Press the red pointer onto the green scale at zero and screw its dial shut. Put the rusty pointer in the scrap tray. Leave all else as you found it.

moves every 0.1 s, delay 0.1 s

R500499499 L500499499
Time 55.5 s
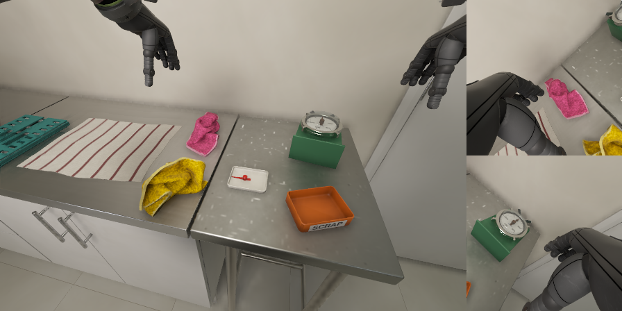C539 R578531334500600500526500596081t513490603i518589604m503590605r489590602l476588586e602500243 L467531356500600500474500404081t513510603i518411604m503410605r489410602l476412586e404507287 E515539

B503499502
B513495506
B525491512
B536487517
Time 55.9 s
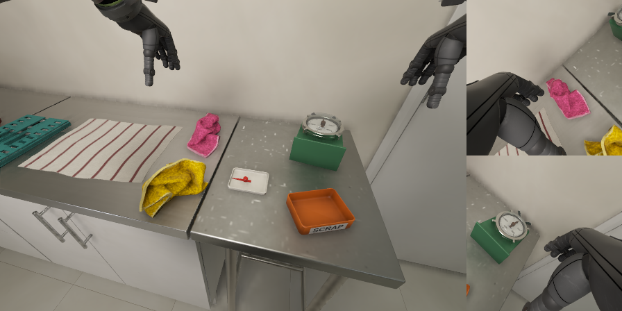C538 R578530335500600500527500596081t513490603i518589604m503590605r489590602l476588586e603500243 L467530357500600500474500404081t513510603i518411604m503410605r489410602l476412586e405508288 E515539

B544485521
B550483524
B551482525
B549483524
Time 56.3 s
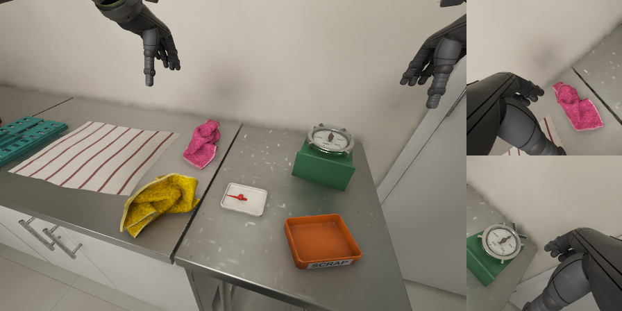C539 R578531335500600500527500596081t513490603i518589604m503590605r489590602l476588586e601500240 L467531357500600500474500404081t513510603i518411604m503410605r489410602l476412586e403507286 E515539

B544485522
B536488518
B525491512
L498499496 B513495506
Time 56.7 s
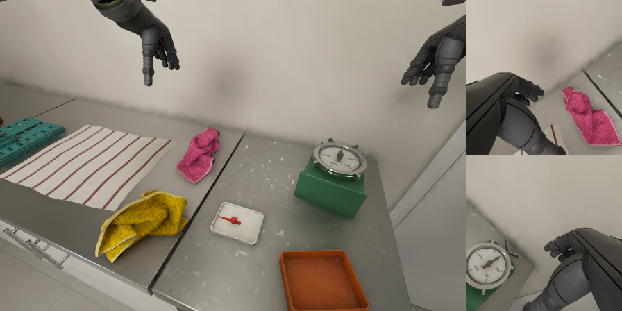C539 R578531334500600499526501596081t513490603i518589604m503590605r489590602l476588586e601499240 L466531356500600500474500404081t513510603i518411604m503410605r489410602l476412586e403507285 E515539

hold
hold
hold
hold
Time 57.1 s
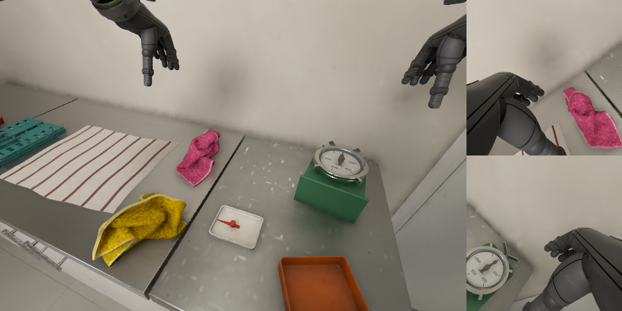C539 R578531334500600500526500596081t513490603i518589604m503590605r489590602l476588586e603499243 L466530356500600500474500404081t513510603i518411604m503410605r489410602l476412586e404508287 E515539

hold
hold
hold
hold
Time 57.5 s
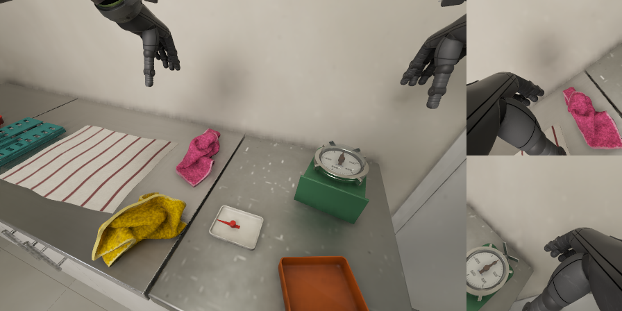C539 R578531335500600500526500596081t513490603i518589604m503590605r489590602l476588586e602499243 L467531356500600500474500404081t513510603i518411604m503410605r489410602l476412586e404507287 E515539

hold
R500500499
hold
hold
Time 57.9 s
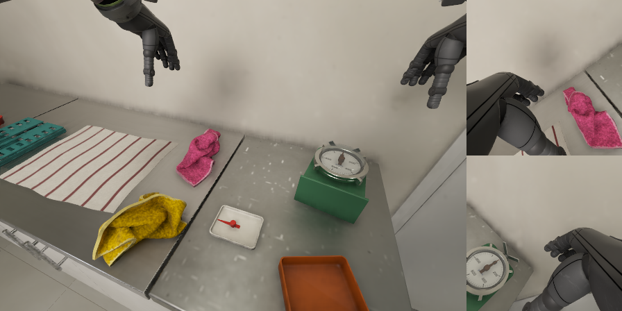C539 R578531335500600500526500596081t513490603i518589604m503590605r489590602l476588586e602500243 L467531356500600500474500404081t513510603i518411604m503410605r489410602l476412586e404507287 E515539

hold
R500495498e500496501 L500495498e501496501
R500488499e500489501 L500488499e501489501
R500480499e500481501 L500480499e501481501
R500473499e499476502 L500473499e502475501
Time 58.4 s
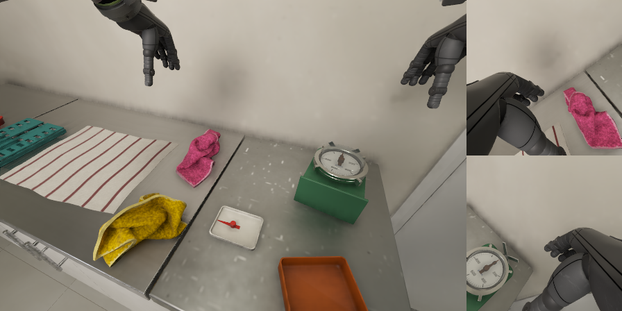C539 R578531334500600500527500596081t513490603i518589604m503590605r489590602l476588586e602499243 L467531356500600500474500404081t513510603i518411604m503410605r489410602l476412586e404507287 E515539

R500469498e499474502 L500469498e502473501
R500468498e499473502 L500468498e502472501
R500471498e499473501 L500471498e501472501
R500472499e499473501 L500472499e501472501
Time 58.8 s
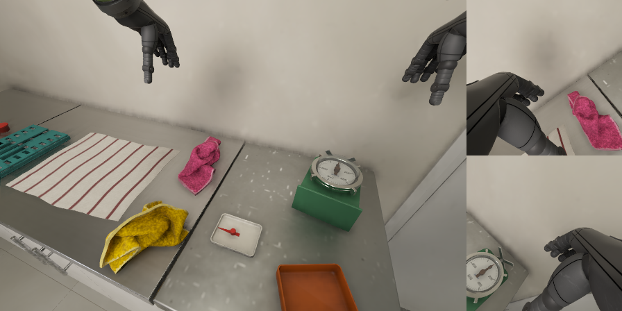C539 R578530334500600500526500596081t513490603i518589604m503590605r489590602l476588586e602499243 L467529356500600500474500404081t513510603i518411604m503410605r489410602l476412586e404507287 E515539

R500474499e499474501 L500473499e501473501
R500474499e500475501 L500474499e501474501
R500475499e500475501 L500475499e501475501
R500474498e500475501 L500474498e501475501
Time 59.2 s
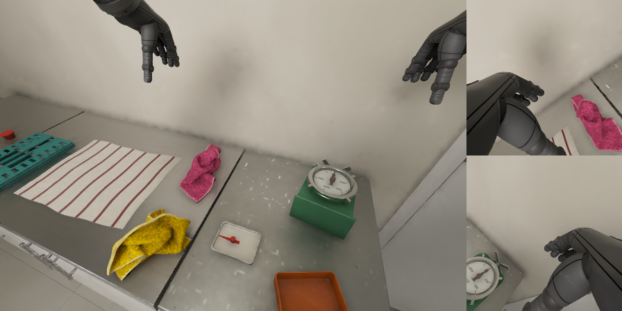C539 R578529335500600500526500596081t513490603i518589604m503590605r489590602l476588586e602499243 L467529356500600500474500404081t513510603i518411604m503410605r489410602l476412586e404507287 E515539

R500475498e500475501 L500475498e501475501
R500476498e500475501 L500476498e500475501
R500480499e501476501 L500480499e499476501
R500487499e501483501 L500487499e499483501
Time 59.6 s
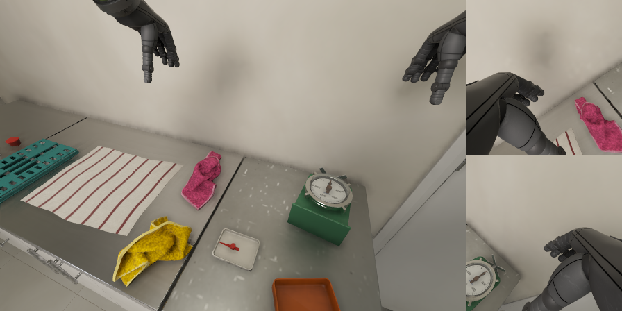C539 R578530334500600500526500596081t513490603i518589604m503590605r489590602l476588586e602499243 L467529356500600500474500404081t513510603i518411604m503410605r489410602l476412586e404507287 E515539

hold
hold
hold
E497503
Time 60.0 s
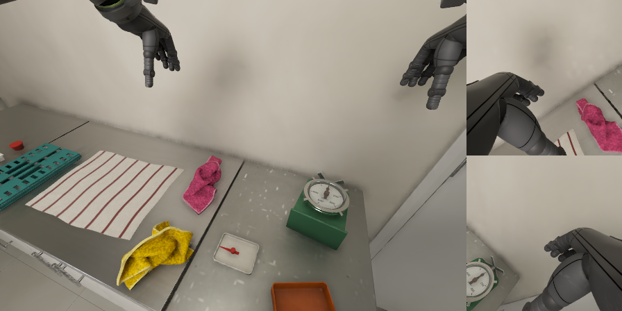C539 R578531334500600500526500596081t513490603i518589604m503590605r489590602l476588586e602500243 L467531356500600500474500404081t513510603i518411604m503410605r489410602l476412586e404507287 E515539

E479518
E451540
E427561
E421566
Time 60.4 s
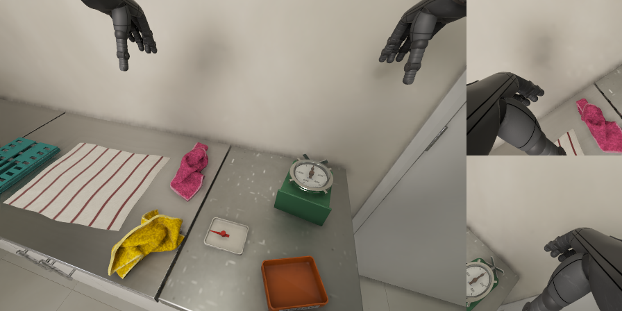C544 R565529344500600500515500599081t513490603i518589604m503590605r489590602l476588586e600498256 L452529353500600500485500401081t513510603i518411604m503410605r489410602l476412586e398506277 E509545

E438552
hold
hold
hold
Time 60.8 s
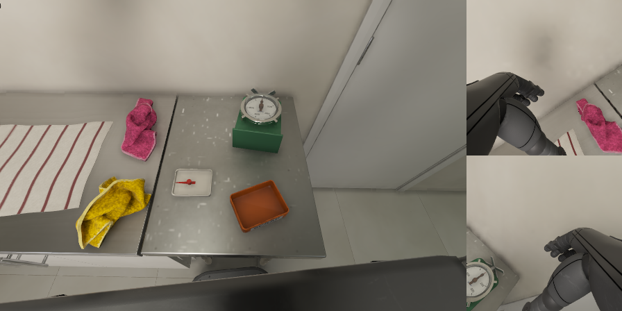C556 R536526359500600500490500600081t513490603i518589604m503590605r489590602l476588586e591494283 L424526340500600500510500400081t513510603i518411604m503410605r489410602l476412586e390502253 E494557

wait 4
Lm500501500
Li498500500m500516499r500509501l500502501
Li497500500m500537488r500536496l502520506
Li496500500m501547468r502554473l505545497
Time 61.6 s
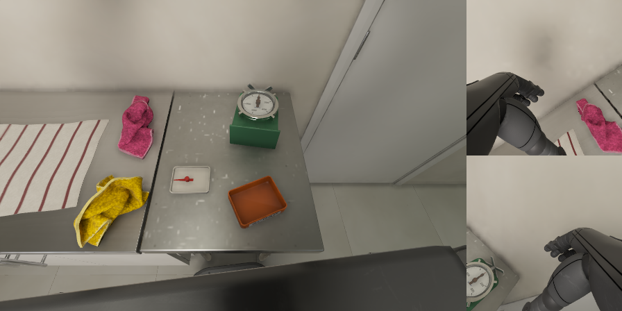C557 R534526360500600500489500599081t513490603i518589604m503590605r489590602l476588586e591494284 L423525339500600500511500401081t513510603i517411604m503414605r489412602l476413586e390502252 E494557

Li497500500m502536463r502544457l506552473
Lm501516473r502521462l504533460
Li499500500
Lm500501494l500500488
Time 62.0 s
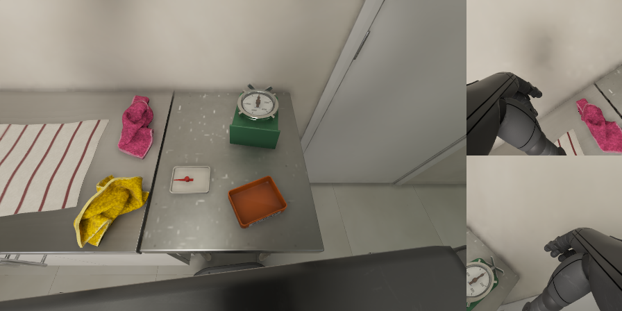C557 R534526360500600500489500599081t513490603i518589604m503590605r489590602l476588586e591494284 L423525339500600500511500401061t513510603i513411604m505463569r491467564l482468565e390502252 E494557

Lr500500498l501500498
R501505499500497500500 L505503499500502500500r500499496l500500498
R501513500500494500500 L512508500501506501500r500500498
R501525502500488500500 L521517501502512502500
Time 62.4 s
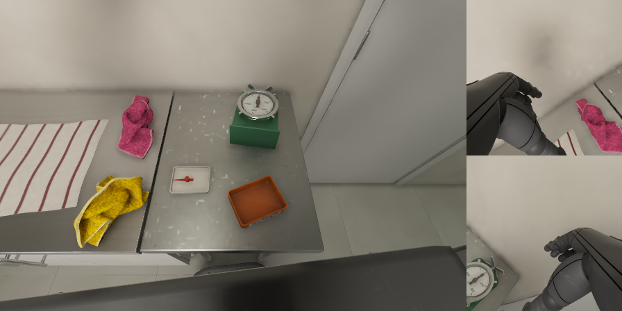C557 R534526360500600500489500599081t513490603i518589604m503590605r489590602l476588586e591494284 L423526339500600500510500401061t513511603i513411604m505464563r491467558l482468552e390502252 E494557

R502535504500484500500e519527514 L529524502502517502500r500499499e494514513
R502542505500480500500 L535529503503521502500r500499499
R502544505500479501500 L537531504503522502500
R502545504500478501500 L538531504503522502500
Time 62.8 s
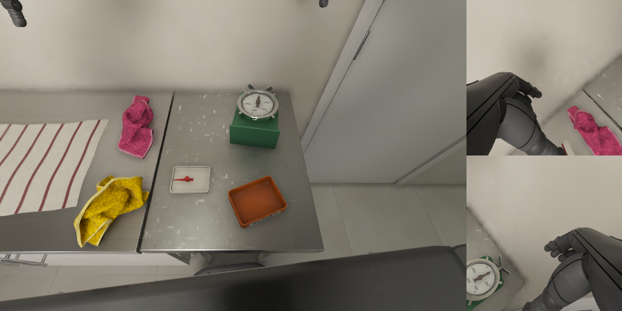C557 R535537361501600500472500596081t513490603i518589604m503590605r489590602l476588586e596502288 L432533340498600502493502400061t513511603i513411604m505464563r492466556l482467550e388505256 E494557

R502545503500478501500 L538531502503522502500
R501545503500478500500 L538531502503523502500
R501545504500479500500e507526511 L538532503503523502500e506505520
R501545505500479500500e505525511 L538532503503523502500
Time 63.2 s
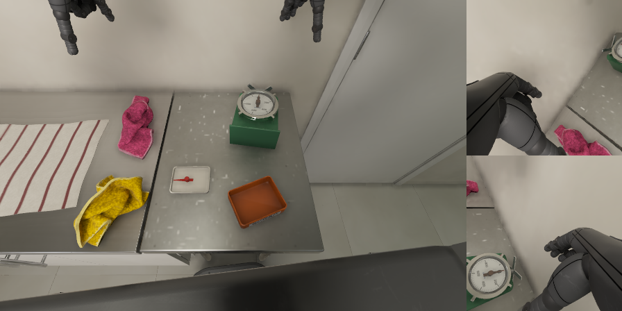C557 R535555363500600500444501583081t513490603i518589604m503590605r489590602l476588586e602515293 L446546342496600507463505407061t513511603i513411604m505464563r492466556l482467550e389509263 E494557

R501545505501479501500e504526512 L538532503503523502500
R501545505501478501500e503528513 L538532503503523502500
R501545504500478501500 L538532503503522502500
R501545504500479500500 L538532503503522502500
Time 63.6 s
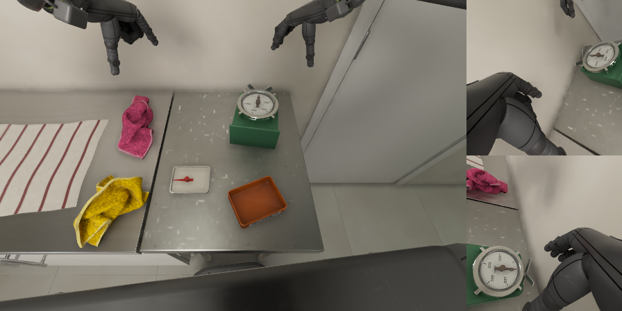C557 R535569365500600500427500568081t513490603i518589604m503590605r489590602l476588586e604522295 L458555344495599511442506419061t513511603i513411604m505464563r492466556l482467550e391510269 E494557

R501545504500479500500 L537532503503523503500
R501542504500480500500 L537532503503523503500
R501538504501481500500 L537532503503523502500
R501531503501485500500 L537532503503522502500e520516530
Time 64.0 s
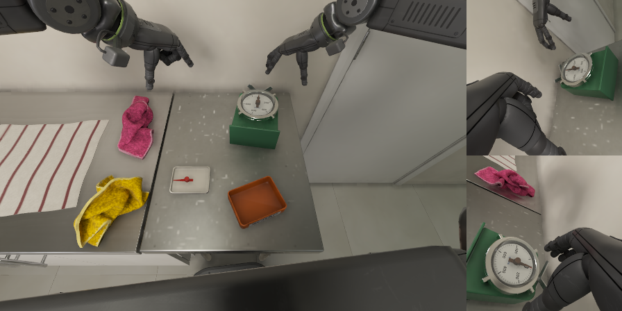C557 R536585367500600499412500548081t513490603i518589604m503590605r489590602l476588586e603532300 L471567345495599516422506438061t513511603i513411604m505464563r492466556l482467550e396514278 E494557

R500523501500489500500e493514508 L537532503503522502500e522518530
R500513500500493500500e494507506 L537532503504522502500e523521530
L537532503504522502500e523525530
L536532503503522502500e524528529
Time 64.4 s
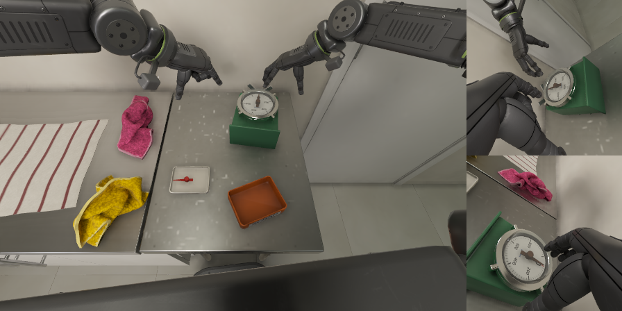C557 R536594368500600500406500534081t513490603i518589604m503590605r489590602l476588586e601537303 L484578347497598520408505461061t513511603i513411604m505464563r492466556l482467550e404519289 E494557

L536531503503522502500e526531528
L536532503503522502500e527533526
L536531503503523502500e530535525
L534530503503521502500
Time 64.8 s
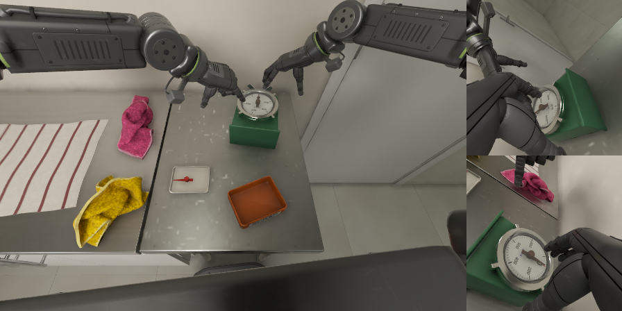C557 R536594368500600500405500533081t513490603i518589604m503590605r489590602l476588586e601538303 L497589348500597524401503487061t513511603i513411604m505464563r492466556l482467550e412529298 E494557

L531527502503519502500
R499500498 L524521501503515501500
L516514500502510500500
L508507500501506500500
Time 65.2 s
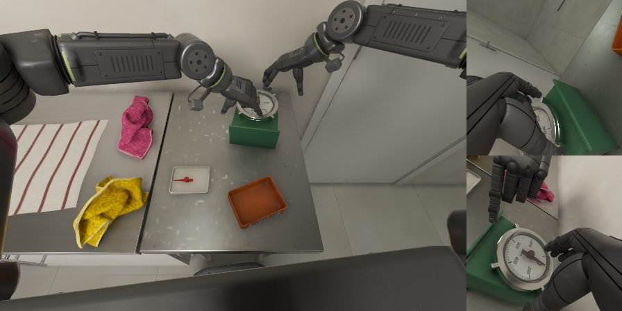C557 R536594368500600500405500533081t513490603i518589604m503590605r489590602l476588586e601538303 L508599350503596526401500511061t513511603i513411604m505464563r492466556l482467550e422540305 E494557

hold
hold
hold
hold
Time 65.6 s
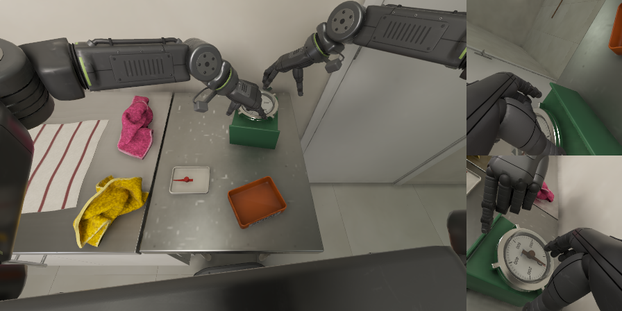C557 R536594368500600500405500533081t513490603i518589604m503590605r489590602l476588586e601538303 L510601350504596527401500516061t513511603i513411604m505464563r492466556l482467550e424543306 E494557

hold
hold
R499498498 L499499498
hold
R499498498 L498499498
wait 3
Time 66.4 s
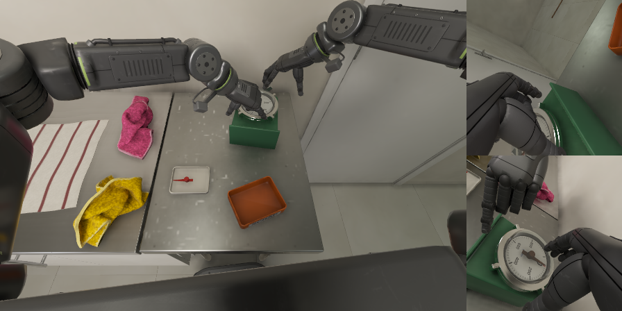C557 R536594368500600500405500533081t513490603i518589604m503590605r489590602l476588586e601538303 L510601350504596527401500516061t513511603i513411604m505464563r492466556l482467550e424543306 E494557

Rt501500500i500501500
Rt517510502i501506498m500503500r500501500
Rt542535496i502514493m500511497r499507497l499502499
Rt549560481i504526483m500524492r498513494l496506495
Rt529575465i504524482m500532485r497525485l493511491
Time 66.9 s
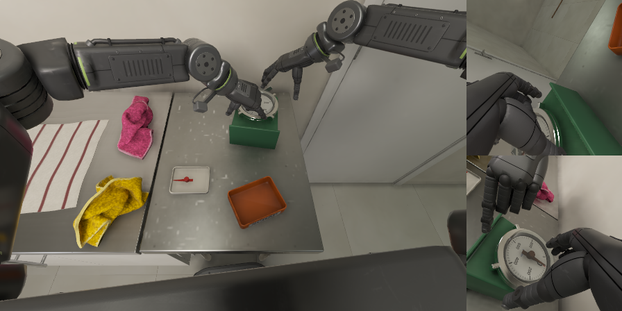C557 R536594368500600500405500533071t553519601i520603597m503601603r489596600l475590585e601538303 L510601350504596527401500516061t513511603i513411604m505464563r492466556l482467550e424543306 E494557

Rt496567462m500524487r497519488l492512489
Rt482543474i501506493m500512491r498516487
Rt485518489i500501498m500504495
Rt493503500i501498502m500493506r499503498l498502497
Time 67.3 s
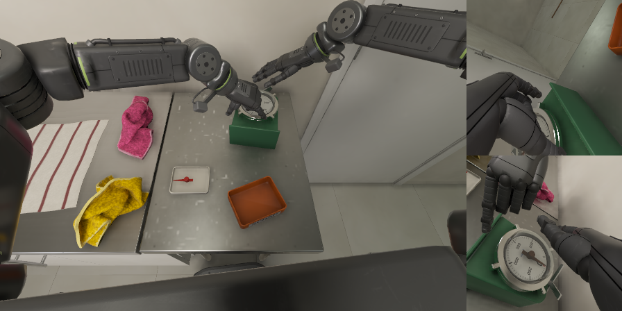C557 R536594368500600500405500533024t551585563i522617586m503625589r486619584l468600575e601538303 L510601350504596527401500516061t513511603i513411604m505464563r492466556l482467550e424543306 E494557

Rt495494509i501490508m501452517r501474516l500492506
Rt490487514i502485511m501415496r504429510l506459513
Rt483484513i502484511m501421461r506415475l512435491
Rt482487508i501489506m500457449r505442450l513443464
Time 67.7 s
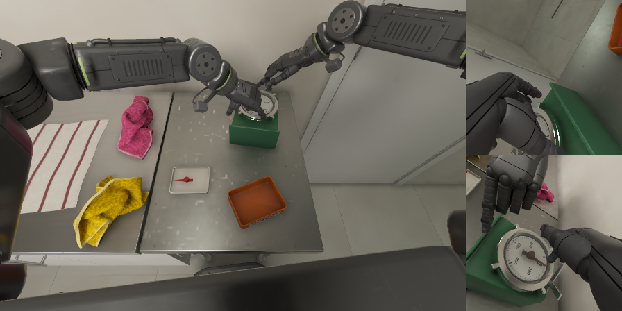C557 R536594368500600500405500533000t543577575i523603597m505557600r488570601l471574590e601538303 L510601350504596527401500516061t513511603i513411604m505464563r492466556l482467550e424543306 E494557

Ri501495502r502480458l510473458
Rt495497500i500498500l504497475
Rt499498501i500500499m500500496r500500496l501500493
R499500496t500498500i500499500r500500497l500500497
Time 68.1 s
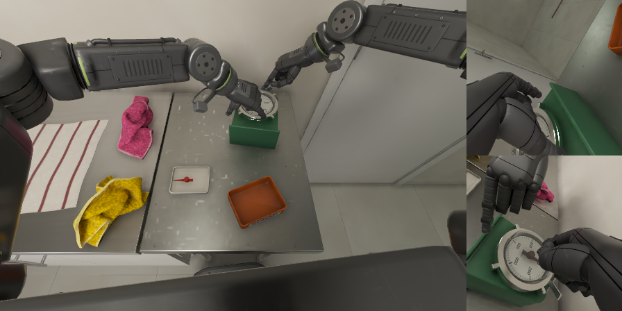C557 R536594368500600500405500533000t528567579i524592603m505534555r492531552l481531547e601538303 L510601350504596527401500516061t513511603i513411604m505464563r492466556l482467550e424543306 E494557

R502505488i500501499l500500499
R505510478 L501501499
R509516468 L505510501
R510520462 L509519503
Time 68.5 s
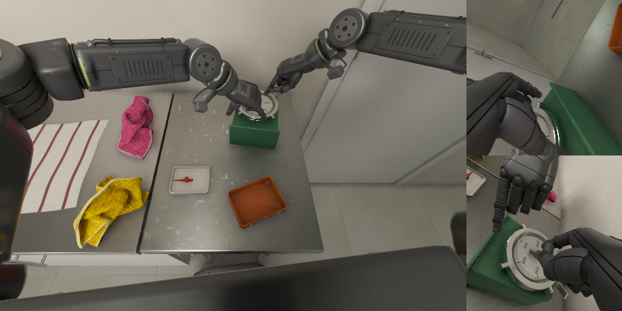C557 R537597363500600500406500533000t528565579i523589604m504534554r492531550l481531546e603538301 L511602350505596527401500516061t513511603i513411604m505464563r492466556l482467550e424543306 E494557

R509522466 L509524504
R507522474 L507524503501500500500e512514504
R503522486500500500500 L504522502
R500522493e499506502 L501521500
